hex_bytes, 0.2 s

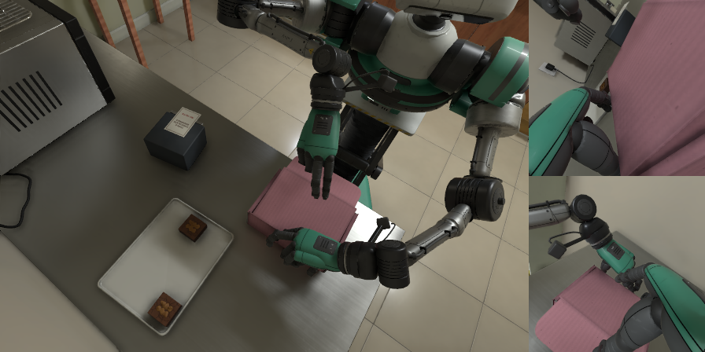R 175 514 318, 21 96 -18, -34 -10 -94, 96, tips 15 -11 123, 24 103 125, 7 105 125, -10 40 66, -21 39 60. L 114 638 172, -35 93 -9, 80 25 -55, 96, tips 15 8 124, 23 -102 125, 6 -102 125, -10 -40 67, -21 -39 59. Base. Camera 1586, 7 86 51, 100 -8 0

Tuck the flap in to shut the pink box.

7FD79D84376C7E280300080080080080280D7F180080080080080080080080080080080080080080080000F800800800800800800800800800800800800800800800800800800
